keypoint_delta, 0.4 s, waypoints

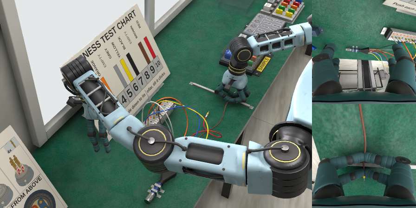R 288 1123 1162, -4 100 -8, -89 0 46, 0, tips 19 -5 107, 19 5 107, -19 5 108, -19 -5 108. L -114 948 858, 33 94 -4, 33 -8 94, 112, tips 19 66 131, 19 -66 131, -19 -66 131, -19 66 131. Base. Camera 1121, 1 70 71, 100 -1 0

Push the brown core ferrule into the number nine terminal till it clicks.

R503469503489496479481496484t500514486i500479477m500479477r500521477 L500500500 B500500500
